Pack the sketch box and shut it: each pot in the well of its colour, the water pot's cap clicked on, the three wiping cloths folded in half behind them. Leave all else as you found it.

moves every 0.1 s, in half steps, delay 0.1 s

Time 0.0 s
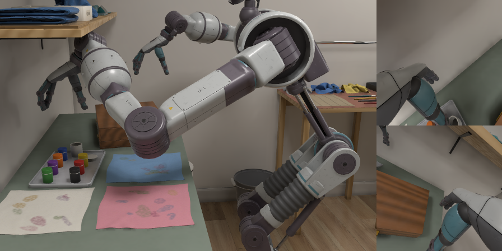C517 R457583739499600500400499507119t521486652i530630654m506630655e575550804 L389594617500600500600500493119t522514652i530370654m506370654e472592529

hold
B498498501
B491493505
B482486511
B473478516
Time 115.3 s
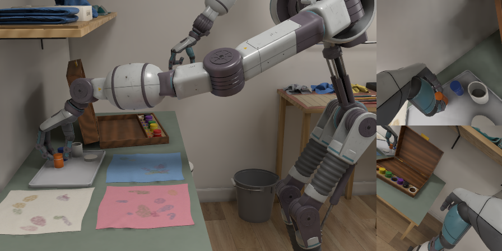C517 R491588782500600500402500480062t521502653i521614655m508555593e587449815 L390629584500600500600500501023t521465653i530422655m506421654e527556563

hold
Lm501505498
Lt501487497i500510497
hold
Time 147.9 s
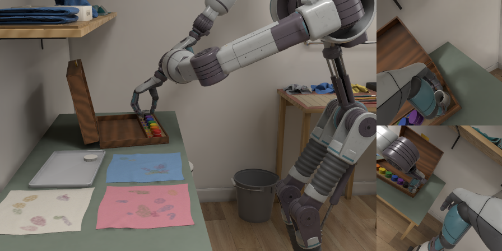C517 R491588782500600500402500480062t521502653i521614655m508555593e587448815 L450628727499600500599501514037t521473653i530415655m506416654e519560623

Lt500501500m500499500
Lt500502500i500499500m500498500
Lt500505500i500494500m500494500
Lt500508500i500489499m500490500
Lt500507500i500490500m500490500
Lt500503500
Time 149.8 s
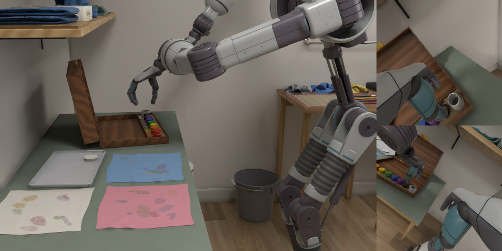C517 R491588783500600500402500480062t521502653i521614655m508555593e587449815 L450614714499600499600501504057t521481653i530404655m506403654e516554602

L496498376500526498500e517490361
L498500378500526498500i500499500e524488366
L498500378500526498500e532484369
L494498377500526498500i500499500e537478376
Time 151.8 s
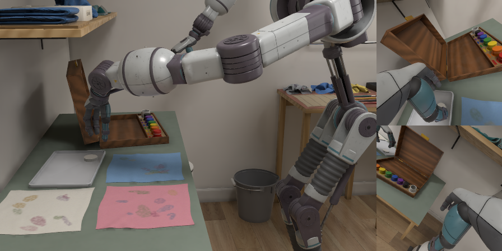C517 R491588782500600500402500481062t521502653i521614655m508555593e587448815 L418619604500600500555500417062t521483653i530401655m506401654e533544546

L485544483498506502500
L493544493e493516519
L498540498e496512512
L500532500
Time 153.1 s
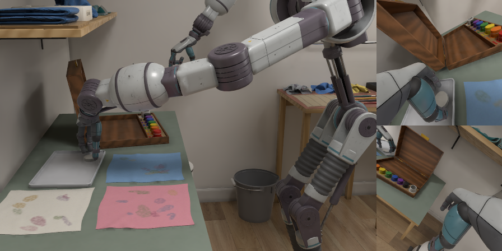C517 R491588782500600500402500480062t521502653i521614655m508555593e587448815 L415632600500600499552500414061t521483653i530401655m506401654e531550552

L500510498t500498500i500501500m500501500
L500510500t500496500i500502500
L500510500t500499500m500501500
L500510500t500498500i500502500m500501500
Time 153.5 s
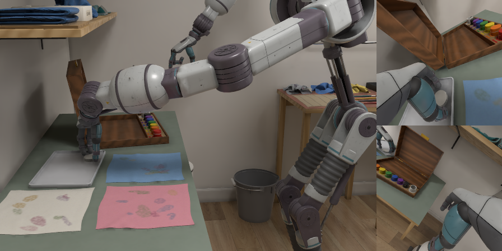C517 R491588782500600500402500480062t521502653i521614655m508555593e587448815 L415634600500600500552500414057t521480653i530403655m506402654e531551553

L500510500t500501500i500501500m500501500
L500508500
L502508500500500498500
L500500500500500500500i500499500
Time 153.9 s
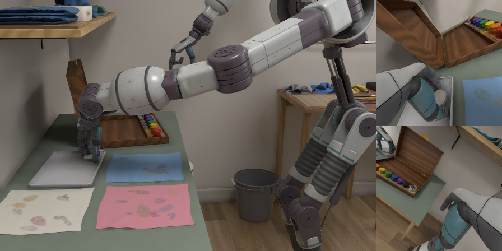C517 R491588782500600500402500480062t521502653i521614655m508555593e587448815 L415635600499600500552500414057t521481653i530404655m506403654e531552553

hold
hold
hold
Lt500499500
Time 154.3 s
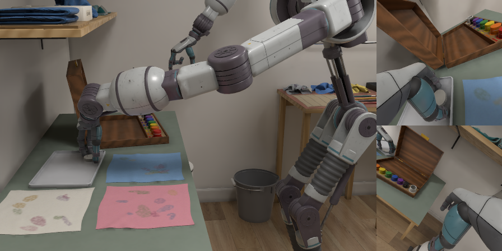C517 R491588782500600500402500480062t521502653i521614655m508555593e587448815 L415635600499600500552500414057t521481653i530404655m506403654e531552553

hold
L500500500500500498500t500498500i500502500m500502500
Lt500495500i500505500m500505500
hold
Lt500495500i500505500m500505500
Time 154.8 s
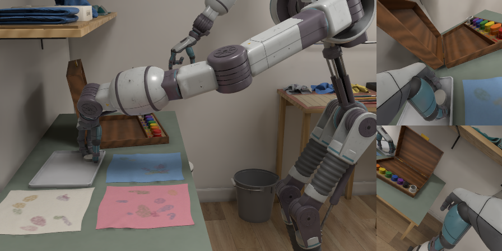C517 R491588782500600500402500480062t521502653i521614655m508555593e587448815 L415635600500600500552500414049t521477653i530408655m506407654e530552554

Lt500496500i500505500m500505500
Lt500496500i500505500m500505500
Lt500496500i500505500m500505500
Lt500499500i500501500m500501500
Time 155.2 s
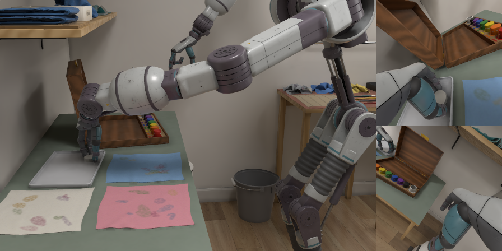C517 R491588782500600500402500480062t521502653i521614655m508555593e587448815 L415635600500600500552500414042t521475654i530413655m506412655e530552554

Lt500493498i500503499m500501499
Lt501487498i500506499m500502499
Lt501485497i500508498m500504498
Li500509498m500506498
Li499510498
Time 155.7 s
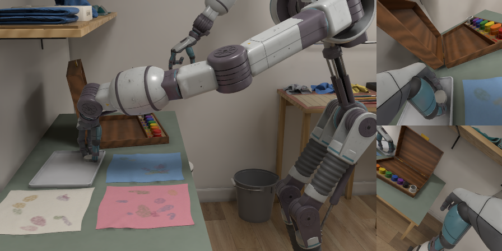C517 R491588782500600500402500480062t521502653i521614655m508555593e587448815 L415635600500600500552500414039t522472653i530413654m505412654e530552554

Lt501486497
Lm501506499
hold
Lt501487498i500509498
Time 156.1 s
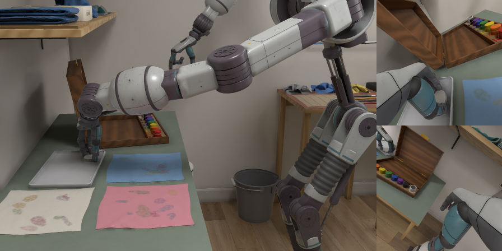C517 R491588782500600500402500480062t521502653i521614655m508555593e587448815 L415635600500600500552500414039t522472653i530413654m506412654e530552554

Lt500491499i500506499m500504499
hold
Lt500490498
L500496500
L500490500
L500482500
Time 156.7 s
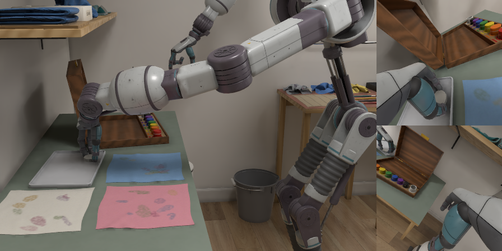C517 R491588782500600500402500480062t521502653i521614655m508555593e587448815 L415634600500600500552500414040t521473653i530413655m506412654e531551553

L500472500
L500462500
L500456500
L504454501
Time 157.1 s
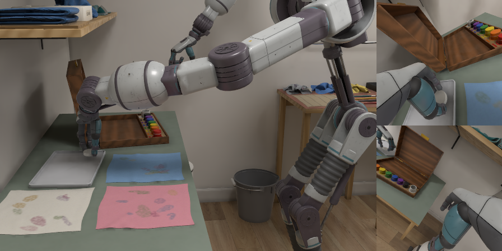C517 R491588782500600500402500480062t521502653i521614655m508555593e587448815 L415627600500600500552500414040t521473653i530413655m506412654e531548550

L511456510500498500500
L524458526500490500500e519472457
L543466544500480500500e528470444
L563476559500474500500t501489498i500507499e534472439
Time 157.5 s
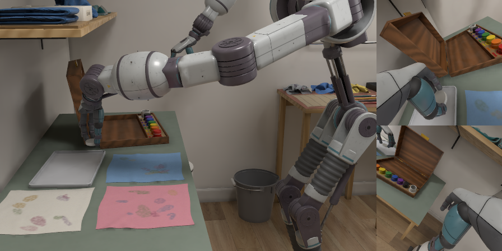C517 R490588782500600500402500480062t521502653i521614655m508555593e587448815 L419619605500600499558499418040t521473653i530413655m506412654e534543542

L574484569502472500500t501487498m500505499e533474447
L575488575502470500500t501488498i500508498m500505499
L570490578502470500500t500492499i500506499m500504500
L560494577502472498500t499506502i500498501m500499501
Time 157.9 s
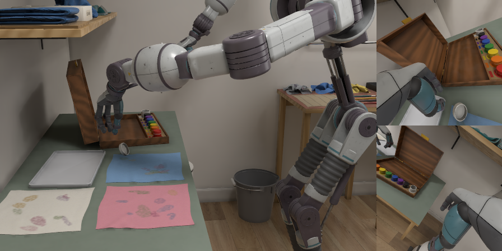C517 R491588782500600500402500480062t521502653i521614655m508555593e587448815 L434616620499600499573500432018t522459651i530423653m506418653e540538533

L535496548t499505502i500499502m500502501
Lt499502502i500500502m500503501
L498502498500498500500i500503500m500504500
Lt500496500i500506500m500505500
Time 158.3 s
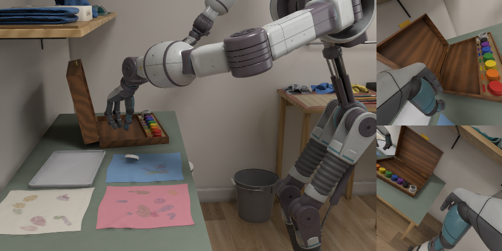C517 R491588782500600500402500480062t521502653i521614655m508555593e587448815 L438615626500600500578500437020t521462653i530422655m506421654e540538533

Lt500495500i500506500m500505500
Lt500495500i500505500m500505500
Lt500496500i500506500m500505500
Lt500496500i500506500m500505500
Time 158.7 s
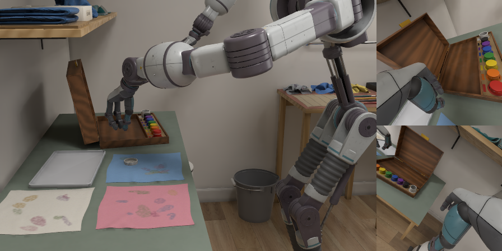C517 R491588782500600500402500480062t521502653i521614655m508555593e587448815 L438615626500600500578500438008t521457653i530429655m506427654e540538533

Lt500496500i500506500m500505500
Lt500496500i500505500m500505500
Lt500501500i500496500m500499500
L503500496500498500500t500506500i500491499m500494500
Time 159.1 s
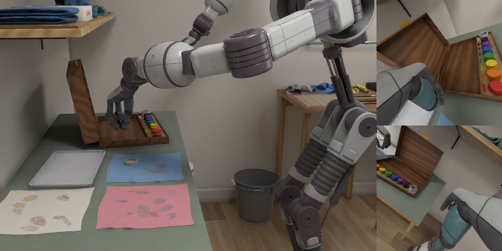C517 R491588782500600500402500480062t521502653i521614655m508555593e587448815 L438615626500600500578500438000t522453653i530434655m506432655e540538533

L503502492500494500500t499500500i500497499m500499500
L507504483500488500500t500501500i500497500m500498500
L510506475500484500500t500501500i500498500m500499500
L514508466500478502500t500506500i500494500m500494500
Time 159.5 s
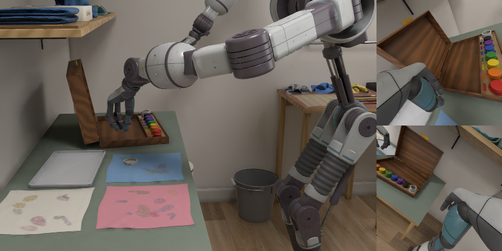C517 R491588782500600500402500480062t521502653i521614655m508555593e587448815 L440616623500600500583500443007t521456653i530428654m506428654e543538531

L517510460502472502500t500501500i500499500m500499500
L520510453502468502500t500503500i500497500m500498500
L522510453500468502500t500501500i500499500
L520512451500468502500t500505500i500495500m500495500e531506473
